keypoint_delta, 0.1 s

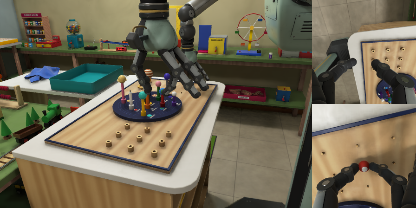R 152 382 1189, 4 100 -2, 86 -4 -51, 17, tips 0 -18 144, 23 95 136, 0 16 146, -23 93 137. L -4 183 515, 0 100 0, -86 0 51, 27, tips 0 23 145, 23 -103 129, 0 -22 146, -23 -103 129. Base. Camera 435, -1 40 92, 100 3 0

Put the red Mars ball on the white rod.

R485456484512500492488501508t500510496i500494504m500486494r500493504 L500500500497500502505500498t500500500i500500500m500500500r500500500 B500500500
